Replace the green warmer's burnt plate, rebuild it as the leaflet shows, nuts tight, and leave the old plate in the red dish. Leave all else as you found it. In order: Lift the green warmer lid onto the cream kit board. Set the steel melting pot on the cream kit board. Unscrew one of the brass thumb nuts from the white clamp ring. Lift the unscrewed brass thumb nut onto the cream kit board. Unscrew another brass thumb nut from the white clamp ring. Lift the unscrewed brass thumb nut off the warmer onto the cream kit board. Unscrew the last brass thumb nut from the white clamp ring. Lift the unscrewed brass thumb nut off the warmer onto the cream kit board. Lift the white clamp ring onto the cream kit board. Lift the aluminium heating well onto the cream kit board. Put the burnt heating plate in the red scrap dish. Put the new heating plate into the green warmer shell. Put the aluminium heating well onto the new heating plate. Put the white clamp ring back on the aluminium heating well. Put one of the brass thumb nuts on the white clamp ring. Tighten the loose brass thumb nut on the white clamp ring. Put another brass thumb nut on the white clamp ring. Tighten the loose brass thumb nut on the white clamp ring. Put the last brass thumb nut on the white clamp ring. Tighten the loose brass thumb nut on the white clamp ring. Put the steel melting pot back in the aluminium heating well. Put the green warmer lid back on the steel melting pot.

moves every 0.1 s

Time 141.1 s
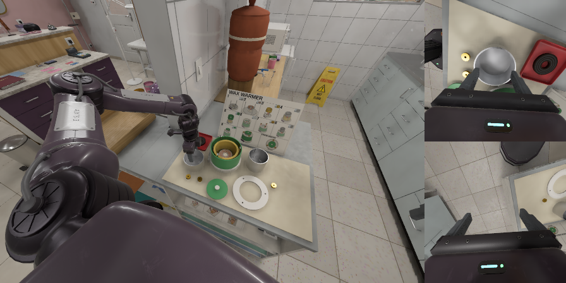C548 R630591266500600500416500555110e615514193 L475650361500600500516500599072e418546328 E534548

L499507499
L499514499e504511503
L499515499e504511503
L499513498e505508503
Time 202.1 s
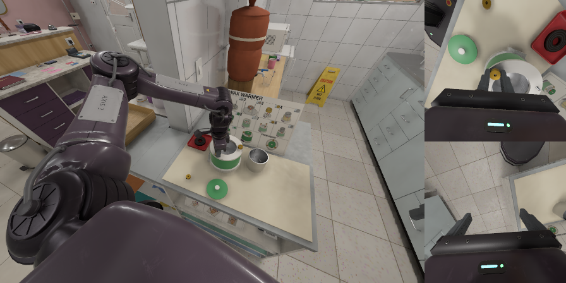C548 R630591266500600500416500555110e615514194 L506638354500600500498500600022e441538336 E534548

L500501499500558500500e504497500
L500501499500558500500
L500501499500558499500e503503501
L500501499500559500500
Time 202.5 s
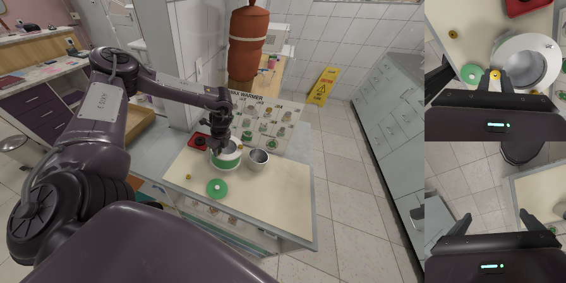C548 R630590266500600500416500555110e615514194 L506638354500600500576500565022e442536336 E534548

L500501499500559500500e503502501
L500501499500558500500
L500501499499558500500
L500501499499559500500e503503501
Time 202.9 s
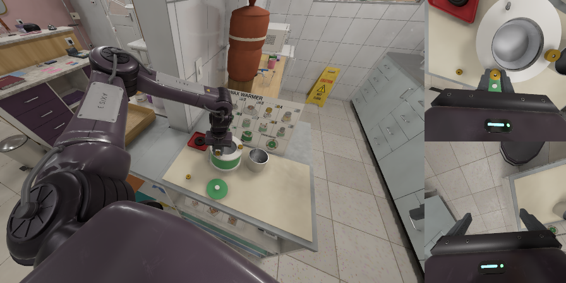C548 R630591266500600500416500555110e615514194 L506638354500600500598500481022e442535336 E534548

L500501499500559500500
L500501499500558499500e503503501
L500501499500558500500
L500501499500558500500e503502501
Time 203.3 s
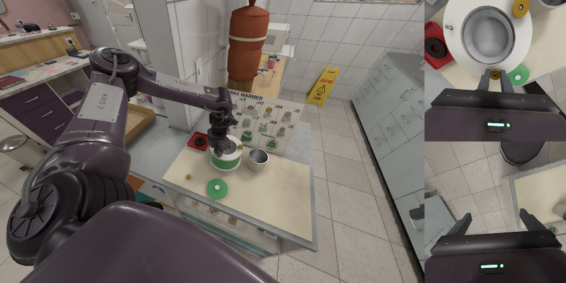C548 R630591266500600500416500555110e615514194 L506638354500600500546500411022e442536336 E534548

L500501499500558500500
L500501499500559500500e502499500
L500501499500559500500e503504501
L500501499499558500500
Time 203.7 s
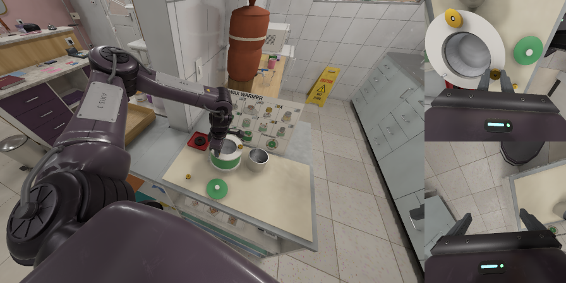C548 R630590266500600500416500555110e615514194 L506638354500600500459500409022e442536336 E534548

L500501499499554500510
L500501499500533500509
L500501499500507500500
L500501499500485500500
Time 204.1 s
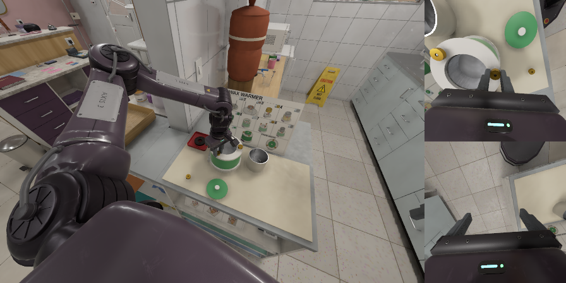C548 R630590266500600500416500555110e615514194 L506638354500600500421500439022e443534336 E534548

L500501499500468500500
L499500499500454500500
L498499499500446500500
L498499499500443499500e499508501
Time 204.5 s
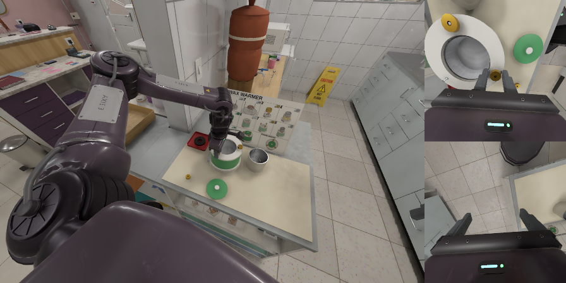C548 R629590266500600500416500555110e614514193 L506638354499600500473500404031e441538336 E534548

L499499499500442499500
L499500499500442500500
L499500499500441501500
L500500499500441500500e500506501
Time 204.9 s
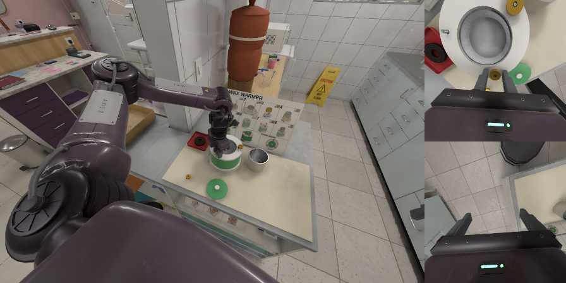C548 R629590266500600500416500555110e615514193 L506638354500600500559500419031e440542336 E534548

L499500499500442500500
L499499499500442500500
L499499499500442500500e504501501
L499499499501442500500
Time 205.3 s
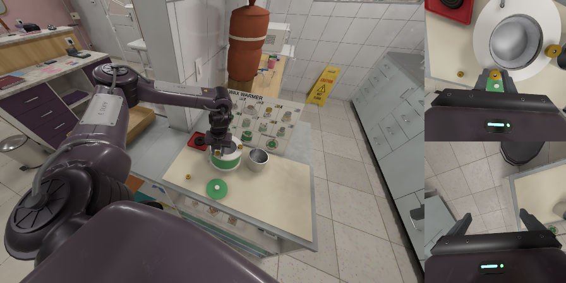C548 R629591266500600500416500555110e615514193 L506639354500600499600500495031e439544336 E534548

L499499499501442500500e503499500
L499500499500442500500e504496500
L500499500500442500500
L499499499500442500500e503501501
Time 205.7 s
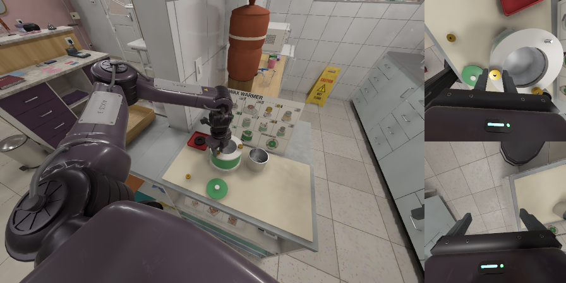C548 R629590266500600500416500555110e614514193 L506637354500600500566500575031e439543336 E534548

L498500499499441500500e505500501
L499499499500441500500
L499500499500442500500e504501501
L499500499500442500500e503496500
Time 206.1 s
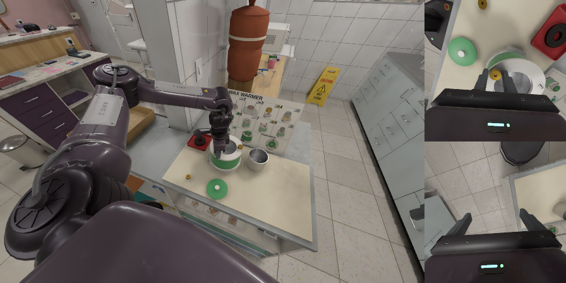C548 R629591266500600500416500555110e615514193 L506639354500600500483500598031e439544336 E534548

L500499499500442500500
L499499499500442500500e503502501
L499499500500446500485e503497501
L499500499500468500500
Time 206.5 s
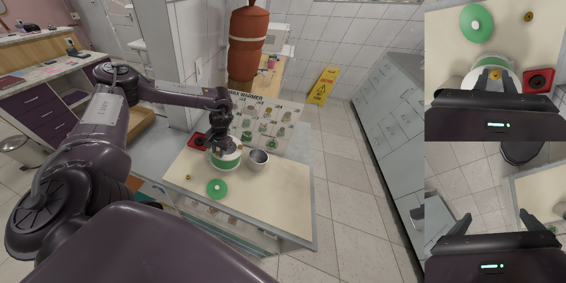C548 R629591266500600500416500555110e615514193 L506639354500600500414500550031e439544336 E534548

L499500499500493500500
L499499499500515499500
L499499499500532500500
L500499499500545500500e505491500
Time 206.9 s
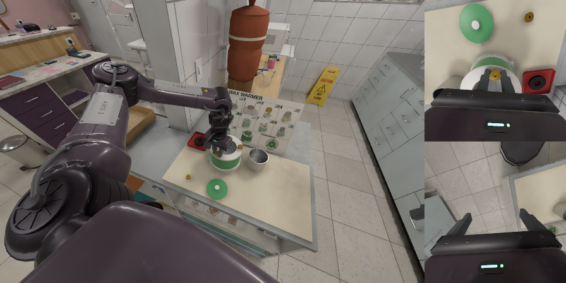C548 R629590266500600500416500555110e615514193 L506638354500600500423500564024e439543336 E534548

L500499499500554500500
L500499499500558500492
L500499499500558499500e506492500
L500499499500558499500
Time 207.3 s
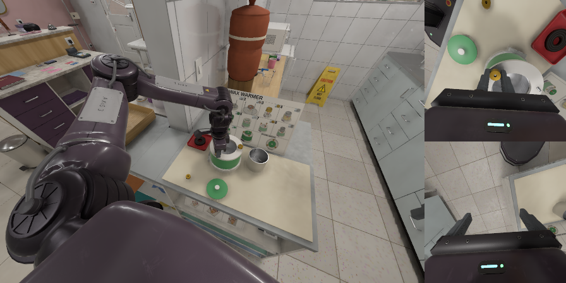C548 R629590266500600500416500555110e615514193 L506638354500600500498500600024e441539336 E534548

L500499499500558500500
L500499499500558500500
L500499499500558500500
L500499499500558500500
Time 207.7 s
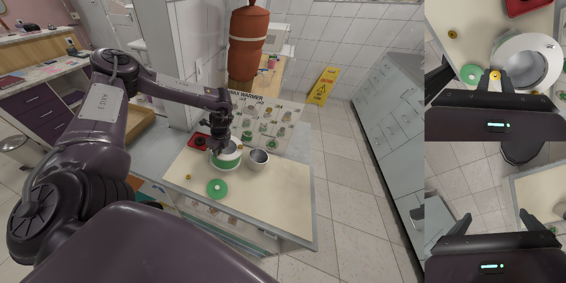C548 R629590266500600500416500555110e615514193 L506638354500600500577500564024e442536336 E534548

L500499499500558500500e502503501
L500499499500559500500
L500499499500559500500e503502501
L500499499500558500500
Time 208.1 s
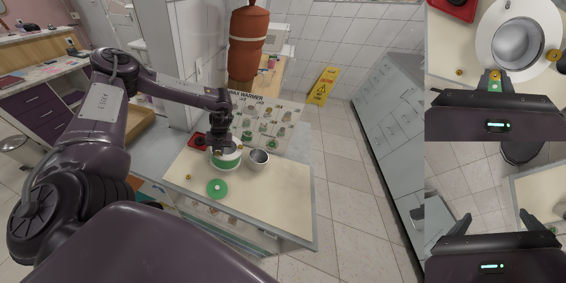C548 R629590266500600500416500555110e615514193 L506639354500600500598500480024e442536336 E534548

L500499499500558500500e502498500
L500499499500558500500e503504501
L500499499500558500500
L500499499500558500500e504502501
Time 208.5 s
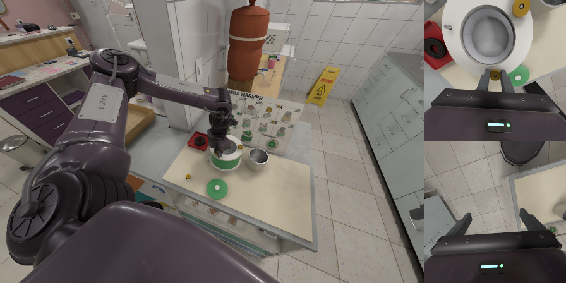C548 R629590266500600500416500555110e615514193 L506639354500600500546500411024e442536336 E534548

L500499499500558500500
L500499499500559500500e502502501
L500499499500559500500
L500499499500558500500
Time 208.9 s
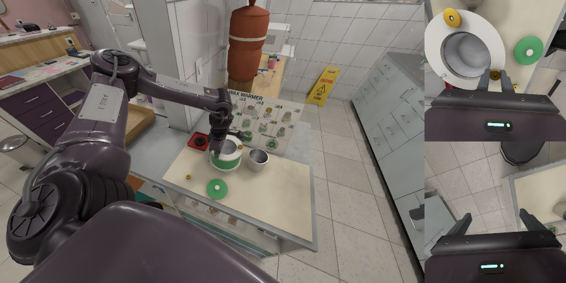C548 R629591266500600500416500555110e615514193 L506639354500600500459500409024e442536336 E534548

L500499499500554500510
L500499499500532500507
hold
hold
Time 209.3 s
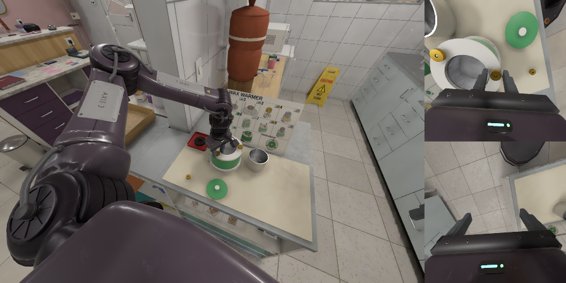C548 R629591266500600500416500555110e615514193 L506639354500600500420500440031e443534336 E534548

hold
hold
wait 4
L498500499
hold
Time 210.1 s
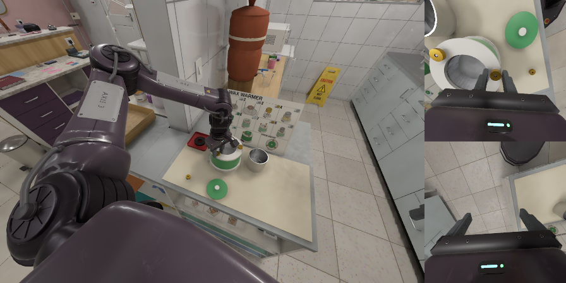C548 R629591266500600500416500555110e615514193 L506639354500600500420500440031e442534336 E534548

hold
hold
L499499499500484500500
L499499499500467500500
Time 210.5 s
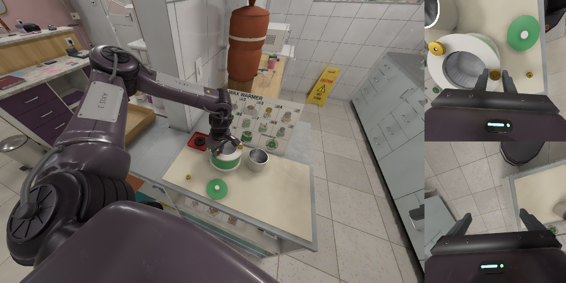C548 R629591266500600500416500555110e615514193 L506639354500600500432500427031e442535336 E534548

L499500499500455500500
L499500500500446500500
L499500500500442500500e498507501
L499499499500442500500
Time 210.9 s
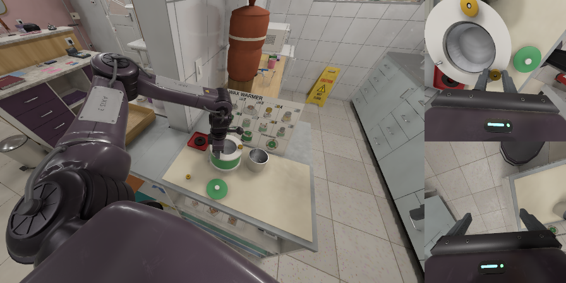C548 R629590266500600500416500555110e615514193 L506639354500600500507500400031e441538336 E534548

L499499499500442500500
L499499499500442500500
L499500499501442500500
L499500499501442500500e500506501
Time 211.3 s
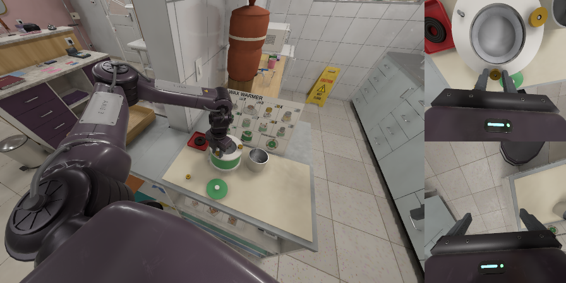C548 R629590266500600500416500555110e615514193 L506639354500600500582500443031e439543336 E534548

L499499499500442500500
L499499499500442500500e503503501
L499500499500442500500e502498500
L500499499500442500500
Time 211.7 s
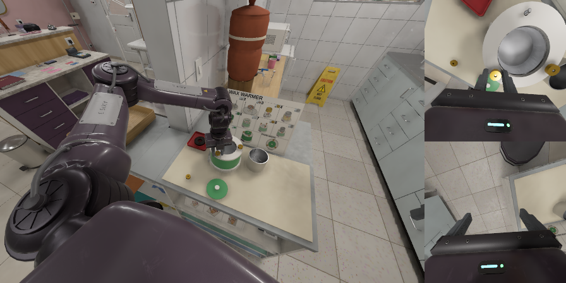C548 R629590266500600500416500555110e615514193 L506638353500600500596500528031e439543336 E534548

L499498499500442500500e504501501
L499499500500442500500e503498501
L499500500500441500500
L499500499500442500500e503500500
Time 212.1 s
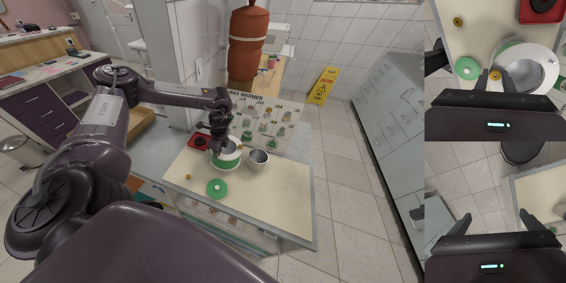C548 R629590266500600500416500555110e615514193 L506639354500600500538500593031e439545336 E534548

L499499499500442500500
L499499499500442500500e504503501
L499500499500441500500e504498501
L499500499500442500500e505498501
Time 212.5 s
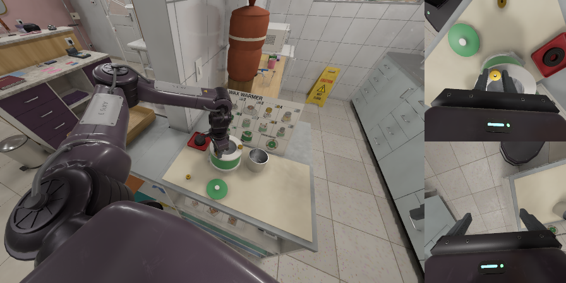C548 R629591266500600500416500555110e615514193 L506639354500600500451500587031e439544336 E534548

L499500499500442500500
L499499499500446500485
L499499499500468500500
L499499499500493500500
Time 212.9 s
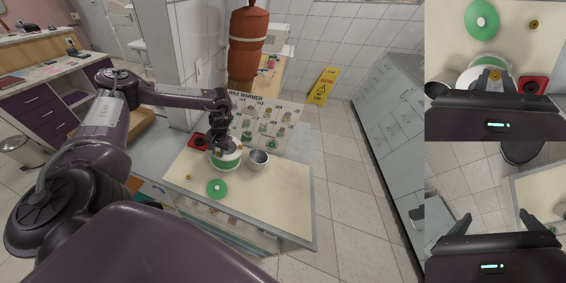C548 R629591266500600500416500555110e615515193 L506639354500600500410500543031e438547336 E534548

L499499499500515500500e503494500
L499499499500531500500
L499499500500545500500
L499499500500554500500
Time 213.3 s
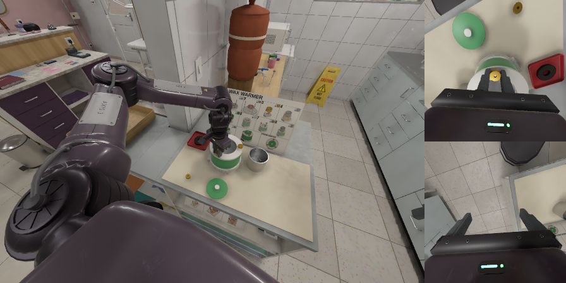C548 R629589266500600500416500555110e614514193 L506638354500600500445500584022e439544336 E534548

L499499499500558500500e506492501
L500499499500558500500
L500499499500558500500e506490500
L500499499500559500500
